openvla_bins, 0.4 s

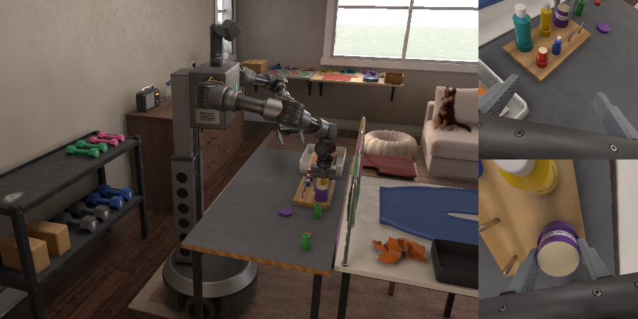R 384 142 1940, -1 93 36, 95 12 -29, 53. L 284 -87 2224, 18 86 -47, -97 8 -22, 107. Base. Camera 906, 1 -93 -36

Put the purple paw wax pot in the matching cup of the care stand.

128 131 129 128 128 128 172 128 128 128 128 128 128 249 128 128 128
